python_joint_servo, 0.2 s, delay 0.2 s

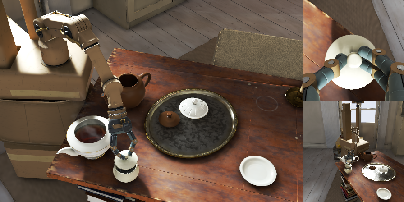R joints 45 58 80 114 -18 -5, 369 -393 545, 23 -60 -77, -88 -46 9, 13, tips 0 -14 122, 10 12 123, -10 13 123. Torso joints 110. Camera 482 -1122 1543, -3 70 -71, 100 6 1
arm.servo_j([0.787, 1.007, 1.400, 1.992, -0.321, -0.092])
arm.gripper.move(0.013)
arm.move_thumb(0.000, -0.014, 0.122)
arm.move_index(0.010, 0.012, 0.123)
arm.move_middle(-0.010, 0.013, 0.123)
torso.move(0.110)

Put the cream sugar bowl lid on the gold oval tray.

arm.servo_j([0.776, 1.001, 1.408, 1.983, -0.321, -0.081])
arm.gripper.move(0.000)
arm.move_thumb(0.000, -0.004, 0.118)
arm.move_index(0.010, 0.005, 0.120)
arm.move_middle(-0.010, 0.004, 0.120)
